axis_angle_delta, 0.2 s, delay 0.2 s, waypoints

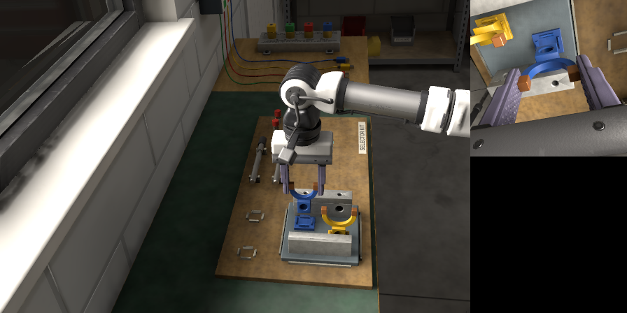R 663 331 124, 0 0 -100, 100 5 0, 56. Camera 548 1147 782, 24 -79 -57, -97 -23 -9

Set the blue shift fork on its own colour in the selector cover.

position: 0.0 0.1 -2.8; rotation: 0.77 -0.59 -0.22 0.2; gripper: 4.6
